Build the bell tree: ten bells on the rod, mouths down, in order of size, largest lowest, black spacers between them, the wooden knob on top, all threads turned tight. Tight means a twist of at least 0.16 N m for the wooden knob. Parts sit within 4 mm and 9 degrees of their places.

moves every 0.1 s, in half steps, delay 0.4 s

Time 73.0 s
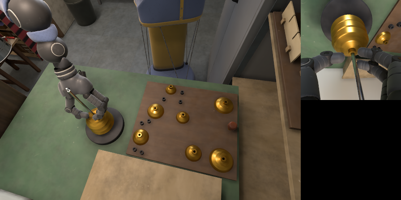C561 R431641312513589457599485499025t500475658i515523660m485522660e343551425

R602502524502504500500e552466439
R604506522502504500500e554468438
R602508524500504498500e562470437
R601512526500504498500e567472435
R601518528500504500500e571476432
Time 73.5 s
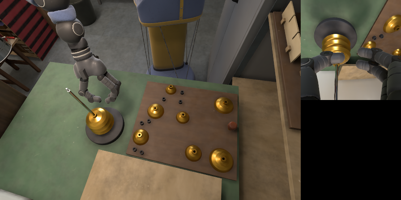C561 R445639326513589456599484497025t500475658i515523660m485523660e346546423

R599520525500504500500e577480431
R600522524500504498500e579484433
R596526523e580488438
R580536520500502500500
R562546518500502500500
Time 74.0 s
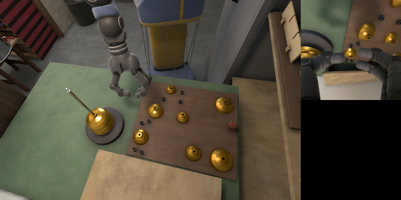C561 R472643332511589456599485492025t500475658i515523660m485523660e366536404

R541552512
R521554507500500498500
R510550504e507534479
R504544503
R504524503
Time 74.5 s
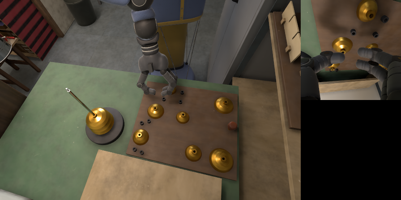C561 R496652338509589455598485489025t500476658i515523660m485523660e390532386

hold
hold
hold
R502498502
hold
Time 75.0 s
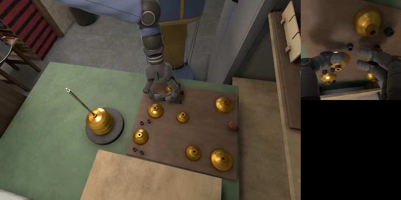C561 R498665338510589456598484489025t500476658i515523660m485523660e394540380

hold
R502502502
R502508502
R502512502
R504512503
R504510503
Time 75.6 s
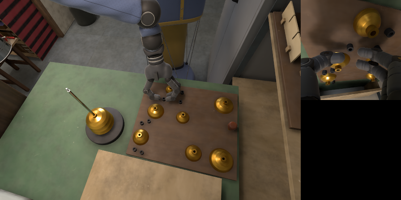C561 R498665338510589456598484489025t500476658i515523660m485523660e394540380

R502506502
R501502504
hold
hold
Rt500504500i500496500m500496500
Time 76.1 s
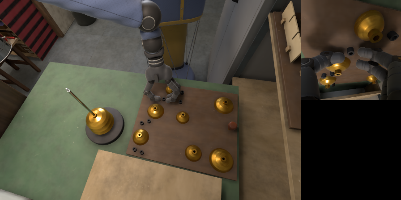C561 R498669338510589456598484489025t500476658i515523660m485523660e394542378

Ri500495500m500495500
Rt500504500i500495500m500495500
Rt500503500i500495500m500495500
Rt500503500i500495500m500495500
Rt500503500i500495500m500495500
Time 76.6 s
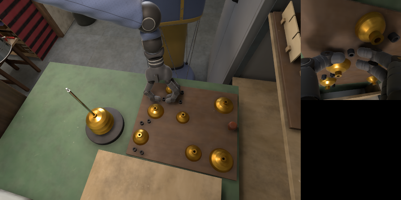C561 R498669338510589456598484489021t500477658i515521660m485521660e394543378

Rt500504500i500495500m500495500
Rt500504500i500495500m500495500
Rt500499500i500500499m500495500
Rt500500499i500498499m500500499
Rt500502498i500497498m500500499
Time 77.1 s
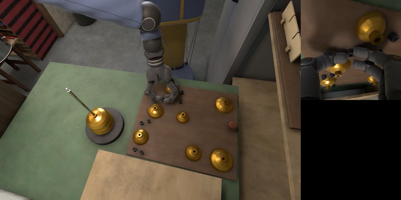C561 R498669338510589456598484489009t500482659i515514660m485513660e394543378

Rt500505497i500496498m500499498
R502494502m500498499
R502478502i500495498
R502458502t500504498e494478515
R502430502t500503499i500496498m500501500e488456528
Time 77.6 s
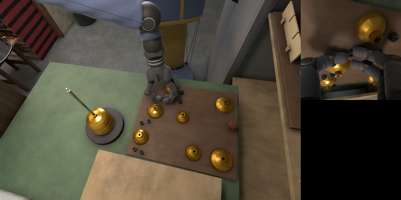C561 R498669338510589456598484489006t500483658i515513660m485510659e394543378

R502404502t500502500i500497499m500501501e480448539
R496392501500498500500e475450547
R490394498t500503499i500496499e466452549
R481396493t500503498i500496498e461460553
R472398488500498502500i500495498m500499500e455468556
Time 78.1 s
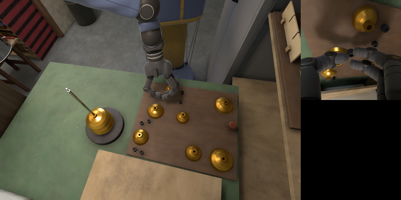C561 R498658338510589455598484489005t500484658i515514660m485508658e393537382

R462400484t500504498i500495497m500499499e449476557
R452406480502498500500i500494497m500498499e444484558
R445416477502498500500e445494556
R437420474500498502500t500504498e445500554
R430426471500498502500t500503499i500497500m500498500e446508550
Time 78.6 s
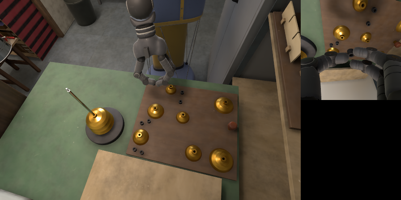C561 R492629336511589455598484491005t500484659i515514661m485509659e384523396

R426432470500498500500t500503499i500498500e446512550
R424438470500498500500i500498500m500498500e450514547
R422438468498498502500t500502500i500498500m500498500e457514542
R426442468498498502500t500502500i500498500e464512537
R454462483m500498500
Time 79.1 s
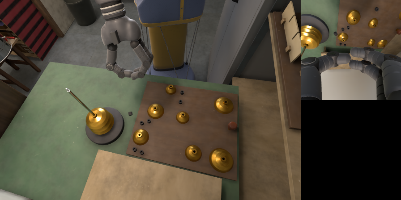C561 R474607328512589456598483494000t500489657i515508658m485506658e369521412

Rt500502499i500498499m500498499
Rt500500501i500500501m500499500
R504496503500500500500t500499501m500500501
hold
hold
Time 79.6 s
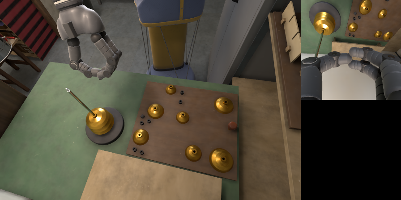C561 R457594321513589456598483496000t500491657i515505659m485505659e359523423

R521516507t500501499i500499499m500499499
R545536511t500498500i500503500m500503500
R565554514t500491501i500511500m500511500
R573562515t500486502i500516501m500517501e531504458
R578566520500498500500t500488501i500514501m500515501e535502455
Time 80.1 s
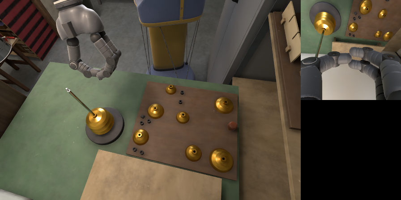C561 R457595321513589456598483495000t500490658i515506660m485505660e359523423

R578566520m500509500e538506449
R576566520e541512446
R576566520e547514445
R578566518500498500500e551514443
R576566518e556516442
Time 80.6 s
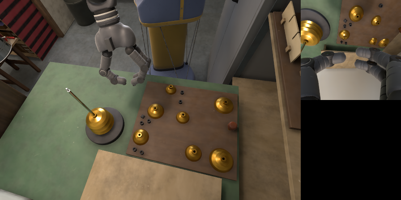C561 R475611325513589456599484496021t500477659i515521660m485521660e368523412

R576566520e558518442
R576566520e562520441
R576568520e566524439
R572568517e565528443
R558566515500498500500e552532451
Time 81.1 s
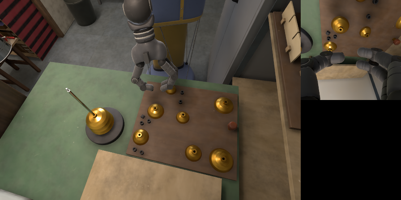C561 R496631329513589457599484496025t500475659i515523660m485523660e384524396

R541564510e539538459
R523560508e521540467
R513558506e512542472
R508552503e508540477
R504546503e501538482
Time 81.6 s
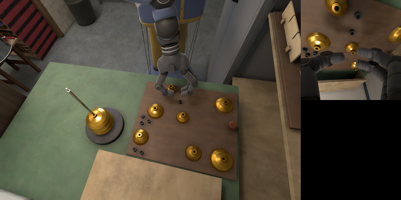C561 R514650333513589457599485497025t500475659i515523660m485523660e404529380

R502524502e495524491
R501506504
hold
hold
R502498500
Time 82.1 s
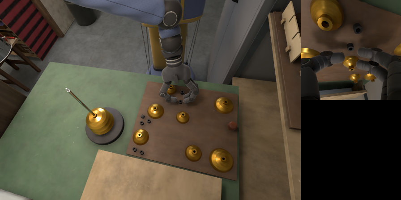C561 R517665334513589457599484497025t500475659i515523660m485523660e409538373

hold
hold
hold
R504502501
R504506501
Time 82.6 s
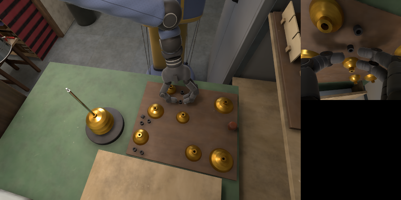C561 R517665334513589457599484497025t500475659i515523660m485523660e409539372

R504510501
R502508500
R502508502
R502506502
R502504502
hold
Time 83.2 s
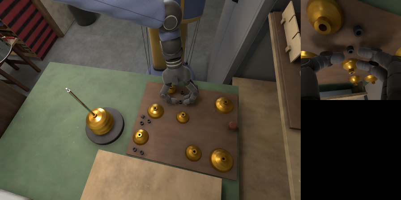C561 R517667334513589457599484497025t500475659i515523660m485523660e410540371

hold
Rt500506500i500495500m500496500
Rt500507500m500495500
Ri500495500
Rt500504500i500495500m500495500
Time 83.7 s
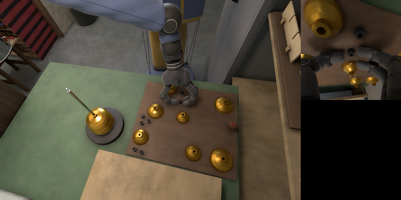C561 R517669333513589457599484497025t500475659i515523660m485523660e410542371

Ri500495500m500495500
Rt500503500i500495500m500495500
Rt500503500i500494500m500495500
Rt500499499i500500499m500495500
Rt500498499m500495500
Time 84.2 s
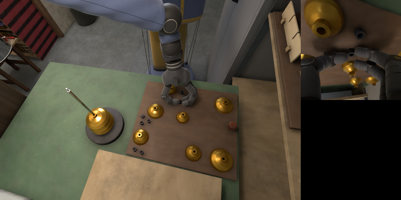C561 R517669333513589457599484497011t500483659i515516660m485517660e410542371

Rm500495500
Rt500502499i500498499m500500499
Rt500505499i500496499m500500499
Rt500506498i500495499m500499499
Ri500495498m500499499
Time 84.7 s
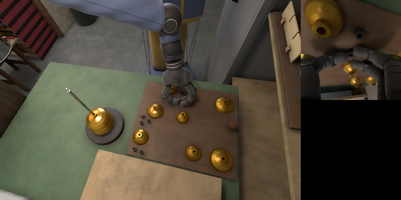C561 R517669333513589457599484497007t500482659i515515660m485510660e410542371

R502494502t500505498i500494498m500498499
R502478502i500493497
R502458502e490476515
R501430504m500499500e486458524
R502408502e479450533
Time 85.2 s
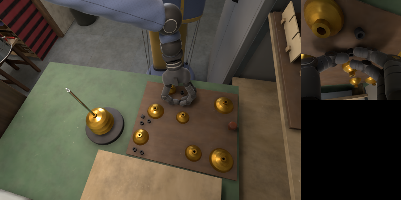C561 R517669333513589457599484497004t500484659i515514660m485508659e410542371

R492398499e469448542
R478398497500500500500e460454546
R463404492e444462550
R448412486e435474553
R436422482e427486555
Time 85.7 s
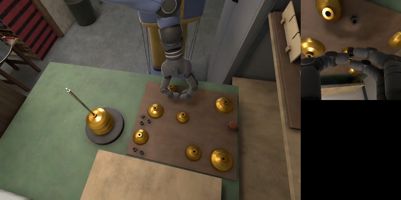C561 R516652333513589457599484497003t500484659i515514661m485507658e408533376

R426430482e424494557
R422434482e424498557
R422436480e429502554
R422438480e433506552
R420436480e439506553
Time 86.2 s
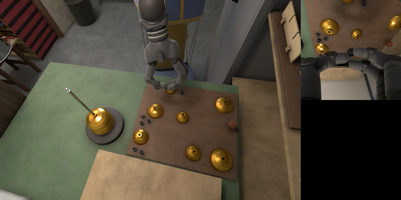C561 R502628330514589457599483498003t500484659i515514661m485506658e392522391

R420438480e443508552
R422436480e448508551
R422438482e454508548
R420436480e459506544
R420436480e463506543
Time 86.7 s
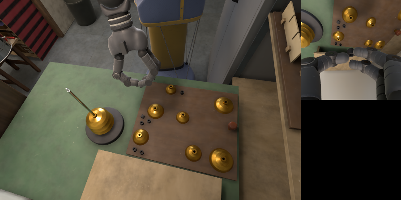C561 R479611324514589457599483498003t500485659i515514661m485506658e373522407

R422438482e468506538
R420440480e470508536
R420448480e473510530
R420468480e472518526
R426492482e472522522
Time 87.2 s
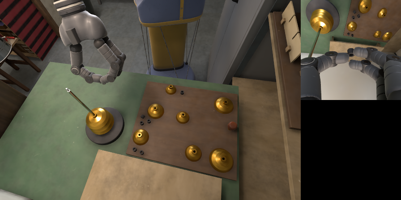C561 R456594318514589457599483498003t500485659i515514661m485506658e361523420

R448510486
R471518493
R492512499
R502502502
hold
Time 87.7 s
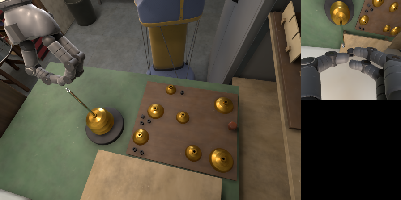C561 R434586312514589457599483498003t500485659i515514661m485506658e353526429

hold
hold
R502498500497500504500
R502500498495500505500
R504504501
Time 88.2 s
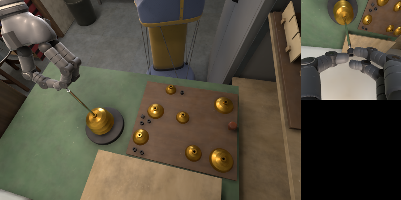C561 R432589311514589457599484497003t500485659i515514661m485506658e351528430

R504508503498500500500
R502514502
R501518504
R501516504
R504512503
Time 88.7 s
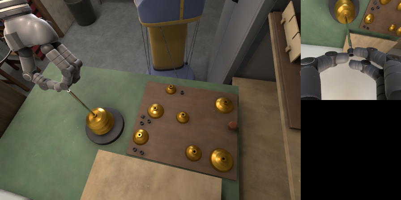C561 R432590310512589455599486498003t500485659i515514661m485506658e351528429

R504506503
hold
hold
R504500503
hold
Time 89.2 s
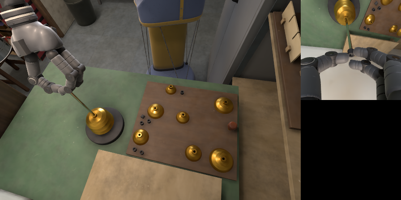C561 R432594310512588455599485498003t500485659i515514661m485506658e350531429

R506500501
hold
R506502503
R503500505
R502498502
hold
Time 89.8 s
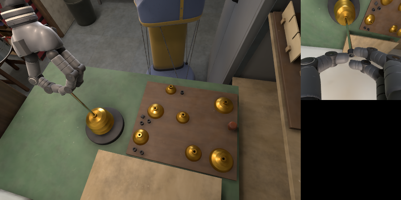C561 R432595310512588455599485498003t500485659i515514661m485506658e350531429

hold
Ri500492496
R501500504
R504518503e494510501
R504540503e492518497
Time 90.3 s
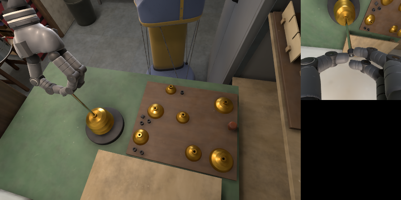C561 R432595310512588455599485498003t500485659i515514661m485506658e350532429

R502560502e487530494
R502574502e483538493
R502580502e483542493
R502580502e485542492
R504578503e487540492
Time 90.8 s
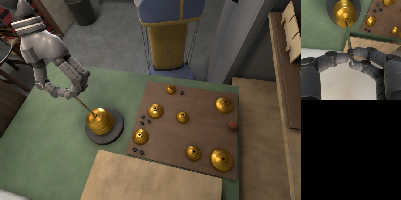C561 R432602310512588455599486498003t500485659i515514661m485506658e349533428

R502576502e487540492
R502572502e489538492
R502562502
R502544502
R502524502t500503499i500494497
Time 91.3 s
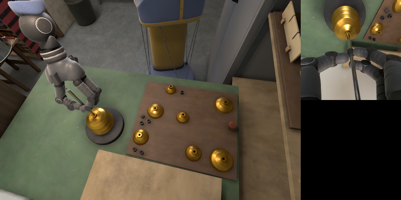C561 R432625310512588455599486498003t500485659i515514661m485506658e346542426

R502510502t500501500i500498499
Rt500499500i500501500m500501500
Rt500497500i500502500m500503500
Rt500496500i500504500m500504500
Rt500495500i500505500m500505500
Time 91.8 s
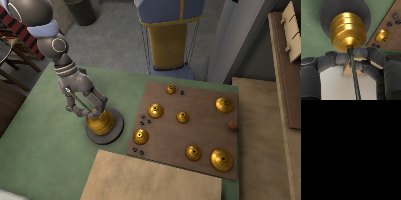C561 R432638310512588455599486498003t500485659i515514661m485506658e345549424

Rt500492500i500508499m500513501
Rt500495499i500505499m500512501
Rt500497500
Rm500504501
Rm500502501
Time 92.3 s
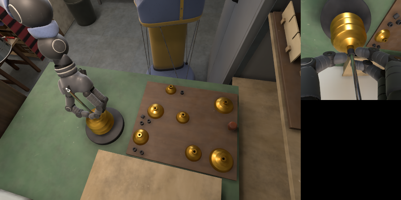C561 R432639310512588455599485498013t500480659i515519661m485511658e345549424

hold
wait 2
R504492529
R507488558e479506531
R523484574e483500530
R545486574e496494512
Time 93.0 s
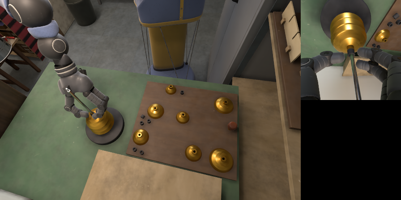C561 R432639310512588455599485498025t500475659i515523660m485522660e345549424

R574494560502498500500e517482484
R596498545502496500500e534470461
R605498539502496500500e546464450
R606498537e551464447
R603500530502496500500e558466442
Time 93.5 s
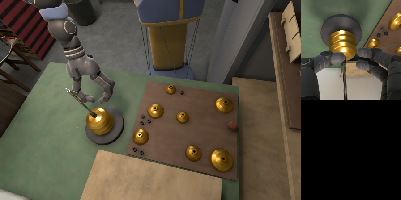C561 R439636326512588454599485498025t500475659i515523660m485523660e342548429

R604500518e567466435
R606504496502496498500e575472431
R603506475e578482429
R594508456e575492433
R588510443500498498500e573500436
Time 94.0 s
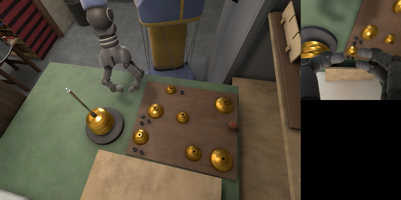C561 R467636335513589455599486501025t500475659i515523660m485523660e357536414

R581510434500496498500e570508440
R577508431e568512442
R578510429e569514444
R578512427498498500500e573516447
R576510429498496500500e570520452
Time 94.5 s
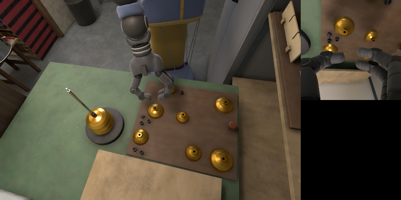C561 R493640324514589457599486502025t500475659i515523660m485523660e381530394

R576510429e572520454
R576510427e576522455
R576510427498498498500e577526457
R578510429e577526461
R576510429498498500500e581528462
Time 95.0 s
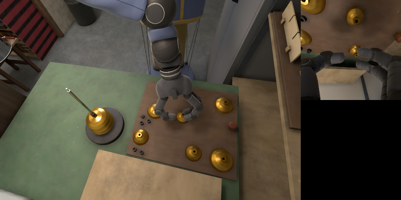C561 R515643304515590458599486505025t500475659i515523660m485523660e404532379

R576512427498498500500e584532464
R572516430e582534468
R560526442496498499500e567540472
R545538456e552542476
R524546473e531542481
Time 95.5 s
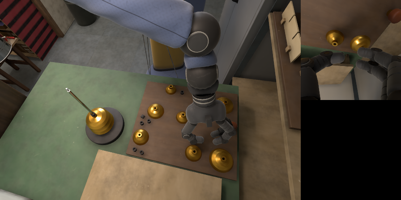C561 R536647283516590459599485506025t500475659i515523660m485523660e427537367

R510544487e515538484
R501526496e504526490
hold
hold
R502496502500500500500
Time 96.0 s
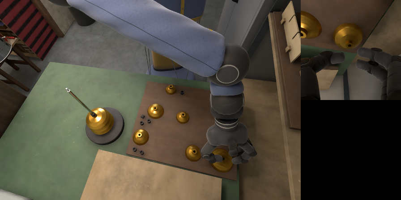C561 R549658271517589458599485507025t500475659i515523660m485523660e445545360

hold
hold
R500504500
R498508500
R500512502
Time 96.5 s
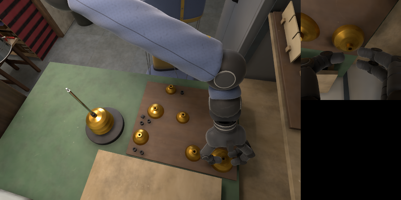C561 R549660271517589458599485508025t500475659i515523660m485523660e445548360

R502512502
R502510502
R502506502
hold
hold
